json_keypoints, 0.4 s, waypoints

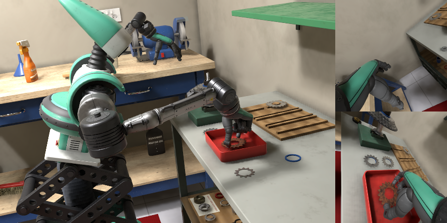R 490 -373 837, -2 2 -100, 71 70 0, 40, tips 15 10 115, 15 84 116, 7 45 63, -10 43 56, -22 42 51. L 453 298 985, 0 -1 -100, -100 0 0, 96, tips 15 12 123, 21 -106 124, 4 -106 125, -13 -107 122, -28 -104 102. Base. Camera 109 -1364 1315, 18 93 -32, 97 -22 -12
{"right": {"points": [493.3, -375.8, 957.2, 469.1, -394.5, 837.3, 511.9, -352.3, 837.2], "thumb": [15.3, 9.7, 115.1], "index": [15.1, 84.1, 115.7], "middle": [6.9, 45.4, 62.6], "ring": [-10.2, 42.6, 55.5], "little": [-21.8, 41.6, 50.5]}, "left": {"points": [452.5, 298.5, 1104.7, 394.6, 297.5, 984.7, 510.6, 297.7, 984.8], "thumb": [15.1, 12.0, 123.1], "index": [21.1, -105.7, 124.2], "middle": [4.0, -106.2, 125.3], "ring": [-12.5, -106.9, 121.6], "little": [-28.1, -104.4, 102.2]}, "base": [0.0, 0.0, 0.000]}

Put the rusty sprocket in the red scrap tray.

{"right": {"points": [493.4, -375.7, 950.1, 468.5, -395.3, 830.2, 512.9, -351.6, 830.1], "thumb": [15.1, 7.7, 118.1], "index": [14.7, 86.2, 118.7], "middle": [6.9, 45.5, 62.5], "ring": [-10.3, 42.9, 55.2], "little": [-21.2, 41.2, 50.9]}, "left": {"points": [452.5, 298.7, 1104.6, 394.6, 297.7, 984.6, 510.6, 297.9, 984.7]}, "base": [-0.1, 0.2, 0.000]}
